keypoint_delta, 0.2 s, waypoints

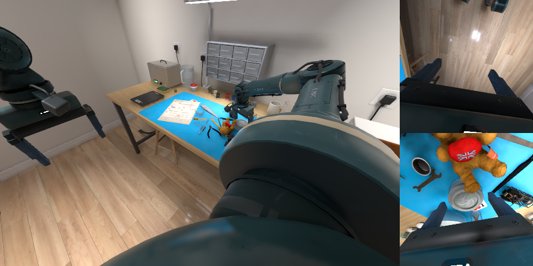R 244 446 624, 23 97 12, -51 1 86, 97. L -315 241 237, 0 100 0, -63 0 -78, 110. Camera 1251, 0 65 76, 100 0 0

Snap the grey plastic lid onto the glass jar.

R493439496501499501498499499 L500500500
